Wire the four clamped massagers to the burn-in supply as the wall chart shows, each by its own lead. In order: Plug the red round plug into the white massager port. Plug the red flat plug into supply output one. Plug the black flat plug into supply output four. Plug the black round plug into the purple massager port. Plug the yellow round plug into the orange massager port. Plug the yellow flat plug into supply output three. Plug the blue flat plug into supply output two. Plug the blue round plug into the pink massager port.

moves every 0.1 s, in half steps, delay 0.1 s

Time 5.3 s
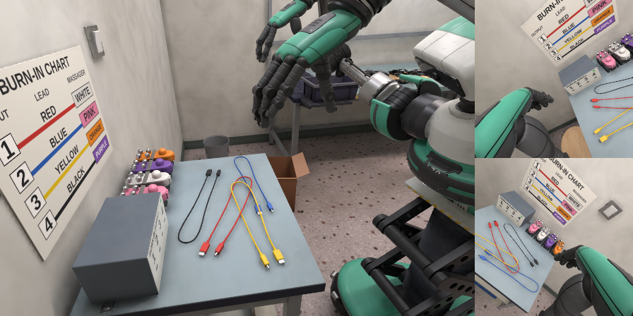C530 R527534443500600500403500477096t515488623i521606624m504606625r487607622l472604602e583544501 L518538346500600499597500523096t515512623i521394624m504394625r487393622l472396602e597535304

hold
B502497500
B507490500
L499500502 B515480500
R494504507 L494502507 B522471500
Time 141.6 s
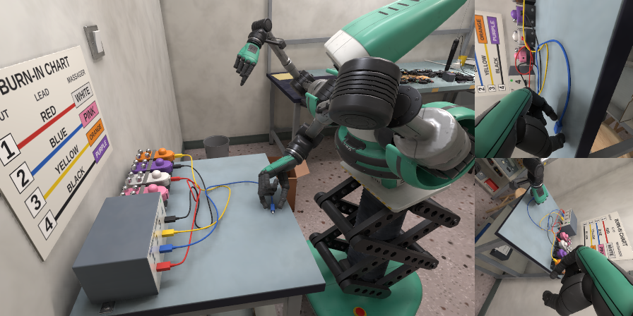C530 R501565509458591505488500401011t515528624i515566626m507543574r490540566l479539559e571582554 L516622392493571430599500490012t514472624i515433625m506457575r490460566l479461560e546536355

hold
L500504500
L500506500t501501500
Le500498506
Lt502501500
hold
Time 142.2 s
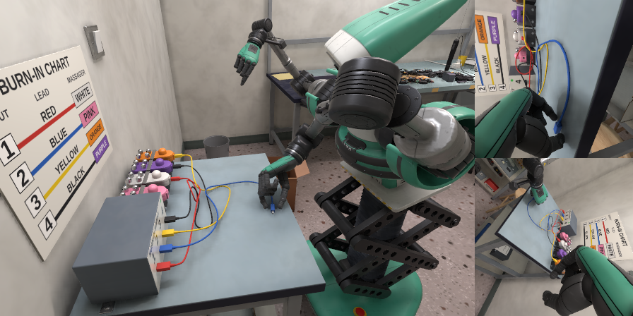C530 R501565509458591505488500401011t515528624i515566626m507543574r490540566l479539559e571582554 L516622392492570429599501490012t514473624i515434625m506457575r490460566l479461560e547536355

hold
Lt502496500i501505500
Lt501496500
hold
Lt501496500i501507500
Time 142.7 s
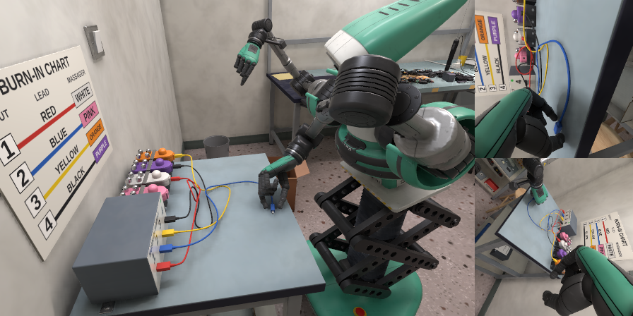C530 R501565509458591505488500401011t515528624i515566626m507543574r490540566l479539559e571582554 L516622392492570429599501490010t514471624i515435626m506457575r490460566l479461560e547536356

Lt501496500
Li501508499
Lt500496500i501510499
Lt500496500i501511499
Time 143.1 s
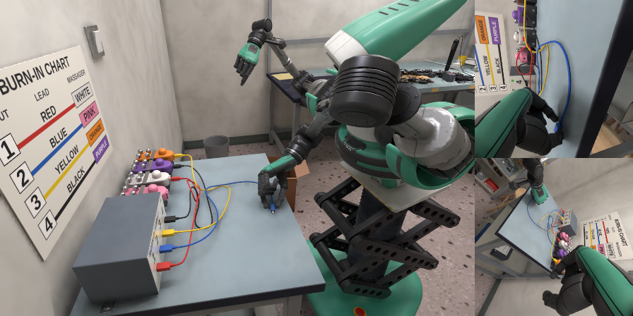C530 R501565509458591505488500401011t515528624i515566626m507543574r490540566l479539559e571582554 L516622392492570429599501490006t515467624i515436627m506457575r490460566l479461560e547536356

Li502511498
Lt500496500i502512498
Lt500496500
Lt501498500
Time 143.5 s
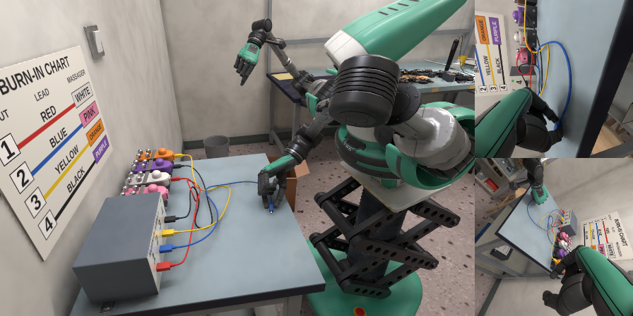C530 R501565509458591505488500401011t515528624i515566626m507543574r490540566l479539559e571582554 L516622392492570429599502490000t515463624i515439628m506457575r490460566l479461560e547536356

Lt501497499i502513497m500500499
Lt501493497i503517495m500500497r500500498l500499498
Lt502489496i504520494r500500497l501500497
Lm500500497l501500497
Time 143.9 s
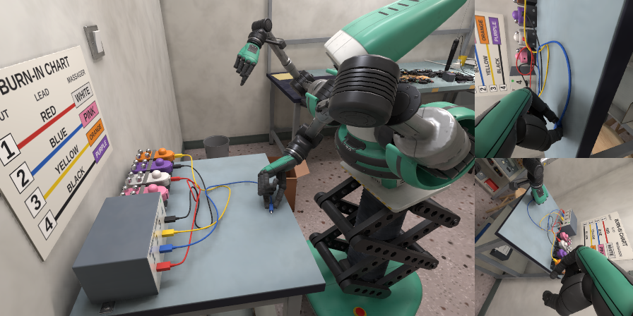C530 R501565509458591505488500401011t515528624i515566626m507543574r490540566l479539559e571582554 L516622392492570429599502490000t515462624i515440627m506457573r490460565l479461558e547536356

Li503521494m500500497r500500497l501500497
Lt501490497m500500497r500500497
L505506497m500500497l500500498
Li503517494m500500497r500499497l500500498
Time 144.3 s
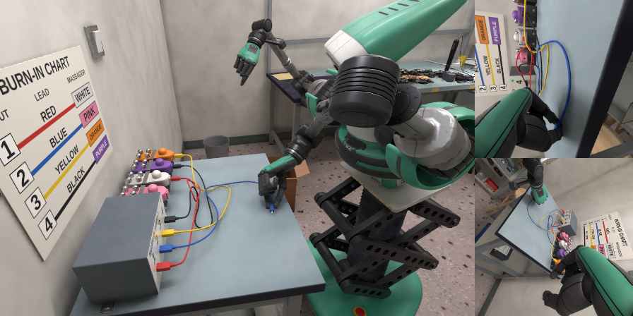C530 R500565509458591505488500401011t515528624i515566626m507543574r490540566l479539559e571582554 L516622392492570429599501490000t515463624i516443627m506456569r490460561l479461555e547536355

L505504497
Lt502487496i503516495m500500497r500499497l500499498
L504496499
L504484499499502498500i502514495m500500497r500499498
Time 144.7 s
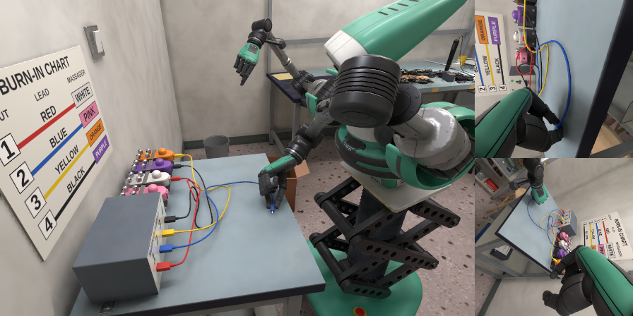C530 R501565509458591505488500401011t515528624i515566626m507543574r490540566l479539559e571582554 L516622392492571430599501490000t515465625i516444627m506456566r490459558l479460553e547536355

L502460499m500499498l500499499
L501434498500504500500t502489497i501510497r500499499
L498412501502508501500t502491497i501506498m500499500e547460462
L491396502500514500500m500500502r500499501l500500501e558458455
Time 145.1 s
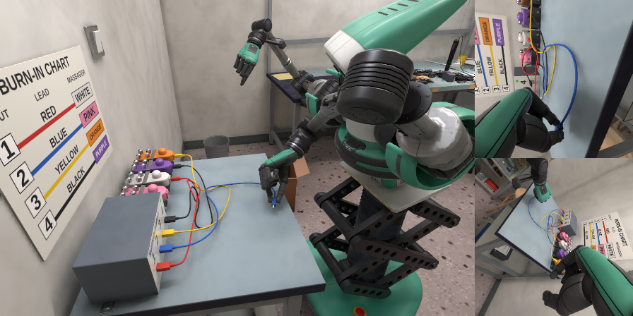C530 R500565509458591505488500401011t515528624i515566626m507543574r490540566l479539559e571582554 L517615392491570429599500488001t515467625i516446626m506456563r490458557l478459552e550533352

L476404503500526500500t502490497r500500502
L455434505500538500500t502488497m500500502l501500502e534510437
L438466506500548500500m500500502e516534434
L427488507500552500500t502486496i501507498m500500501
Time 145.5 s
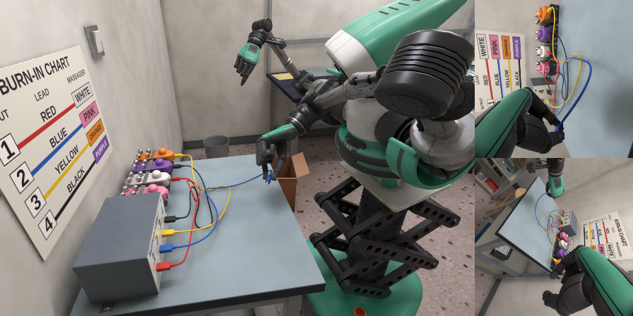C530 R501565509458591505488500401011t515528624i515566626m507543574r490540566l479539559e571582554 L512597393479571432596500471001t515467625i516446626m506456565r490458558l478459553e560528341

L425496507500554500500i501508497m500500499r500500499l500500499
L427500507500554500500t502485496m500500498
L425500507499554502500t502484496i502510497m500500498r499499498l500499498
L423502506502554501500t502483495i502511497m500500498e512538460
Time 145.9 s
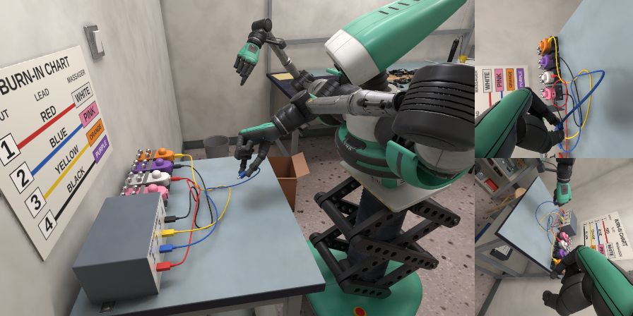C530 R501565509458591505488500401011t515528624i515566626m507543574r490540566l479539559e571582554 L494595395455570445576499436001t515467625i516446626m506456565r490458558l478459552e563538328

L423504506502554501500e509532469
L425502507502554501500e504526478
L425502507502554501500r500500499e498522487
L425502507502554501500
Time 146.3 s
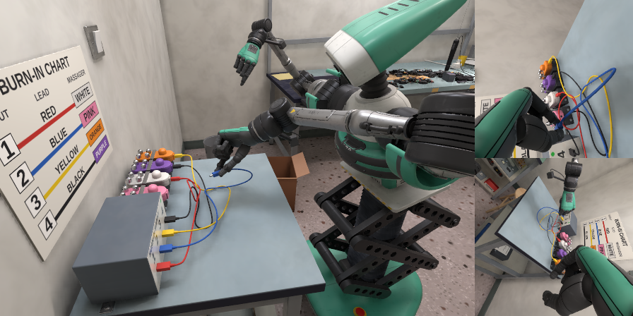C530 R500565509458591505488500401011t515528624i515566626m507543574r490540566l479539559e571582554 L478595397438570465548499412000t515465625i516444627m506456563r490457557l478458551e564543324

L424506502502550501500
L427508501502540501500
L436512497504530501500
L451516498502520501500
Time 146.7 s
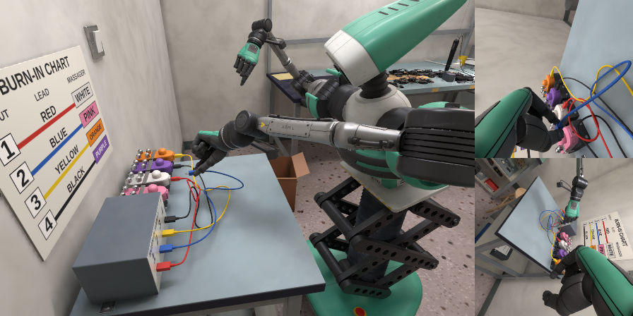C530 R500565509458591505488500401011t515528624i515566626m507543574r490540566l479539559e571582554 L463597399431571486519499402000t515465625i516444627m506456563r490457556l478458551e558549325

L468512495501512502500
L486506498
Lt502486495i501511496m500499499
Lt502490497i501509497m500499500
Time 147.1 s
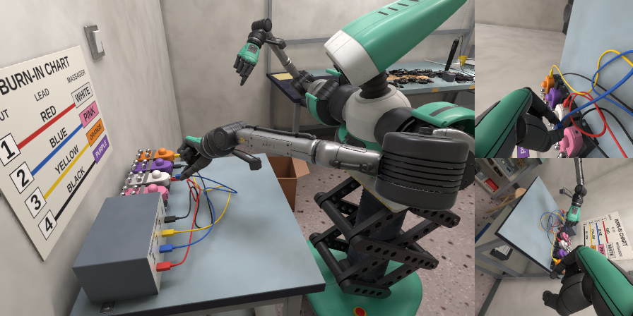C530 R500565509458591505488500401011t515528624i515566626m507543574r490540566l479539559e571582554 L457598398430571492511500401000t515465625i516444627m506455563r490457556l478458551e556553325

Lt501492498i501509498m500500502r500500501l500501501
Lm500501503r500501502l501501502
L500500500t501492498r500501502
Lm500501502r500500502
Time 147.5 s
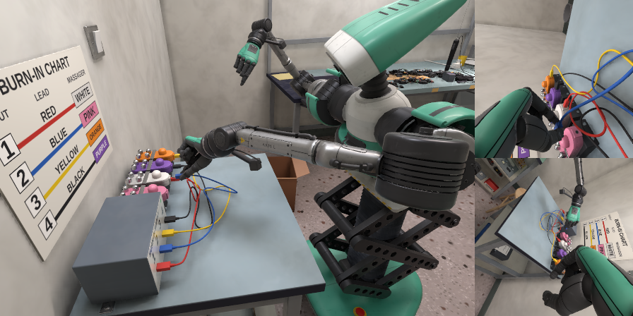C530 R500565509458591505488500401011t515528624i515566626m507543574r490540566l479539559e571582554 L457599398429570492511500401000t515464625i516443627m506456565r490458558l478459552e556553325

L500504500
L500520500499498498500e496496505
L498538499e494498507
L496548501501496498500
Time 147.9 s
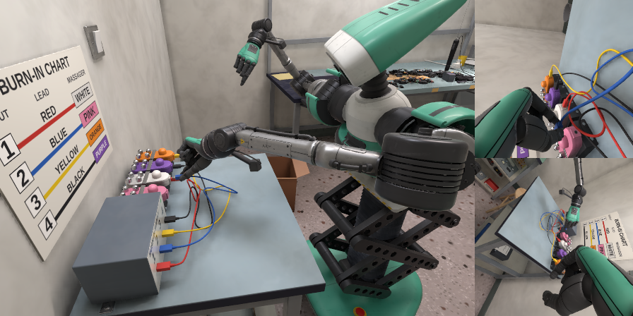C530 R500565509458591505488500401011t515528624i515566626m507543574r490540566l479539559e571582554 L457601398430571491512499401000t515464625i516443627m506456566r490458559l479459553e555553326

L494552500501496498500
L490542499501498498500
L486530498
L492514500
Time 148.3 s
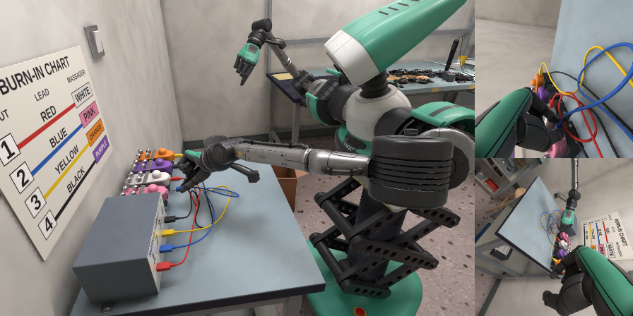C530 R500565509458591505488500401011t515528624i515566626m507543574r490540566l479539559e571582554 L456610398431572490514499401000t515464625i516443627m506456566r490458559l479459553e553555327

hold
hold
hold
hold
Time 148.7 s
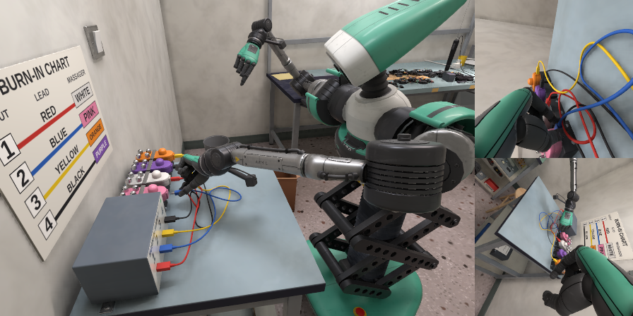C530 R500565509458591505488500401011t515528624i515566626m507543574r490540566l479539559e571582554 L455612398431572490514500401000t515464625i516443627m506456566r490458559l479459553e552557327

L498502499499498504500
L498504499499498510500
L496502501
L494500500
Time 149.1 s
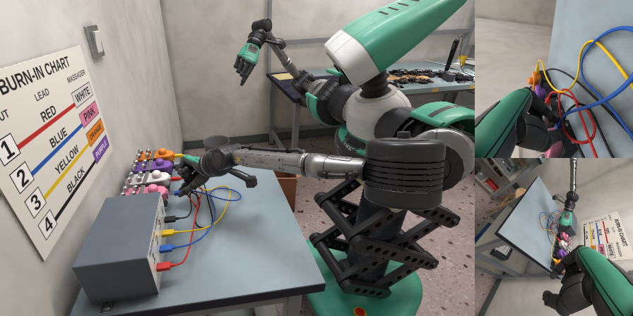C530 R500565509458591505488500401011t515528624i515566626m507543574r490540566l479539559e571582554 L454612398428569489515500401000t515464625i516443627m506456566r490458559l479459553e553555328

L492498500
L492500498
L492500498
L492500498
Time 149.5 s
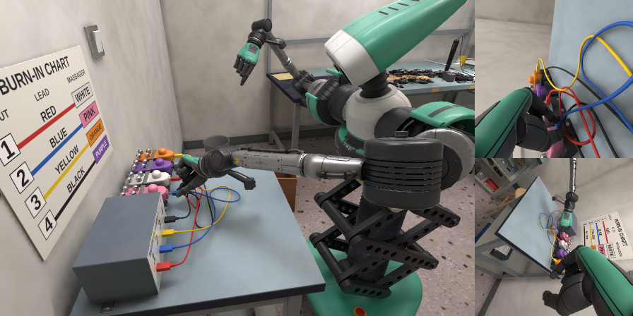C530 R500565509458591505488500401011t515528624i515566626m507543574r490540566l479539559e571582554 L453612398428569489515500401000t515464625i516443627m506456566r490458559l479459553e552556328

hold
L497500497t500491497l500500501
Lt500489497i502511497
Lt500488496i502512496m500499499r500500499l500500499
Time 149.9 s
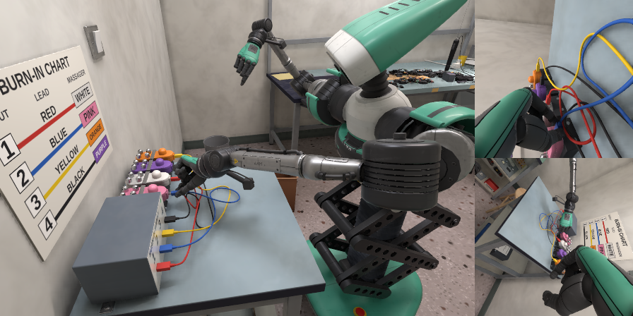C530 R501565509458591505488500401011t515528624i515566626m507543574r490540566l479539559e571582554 L452612398428569489514500401000t516464625i516443627m506456566r490458559l479459554e552557328

Lt500488496i502514496m500499498r500500498
L497500497t501481493i503521493
L497498495t503472488i506530487
L495498494t503470486i506532485m500500499r500499499l500499499
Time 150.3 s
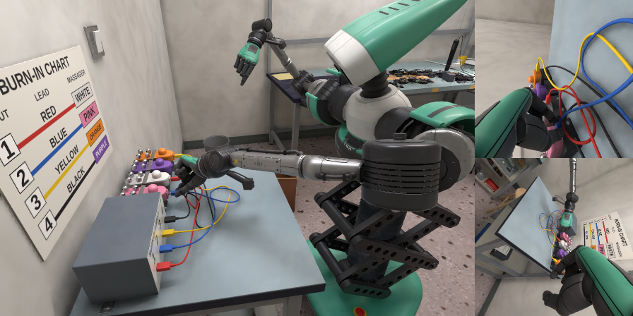C530 R501565509458591505488500401011t515528624i515566626m507543574r490540566l479539559e571582554 L452612398428569489514500401000t515463624i516443627m506455565r490458558l478459552e552557328

L492500491
L490500491m500500499r500499499
L491500489m500500499
L490500491
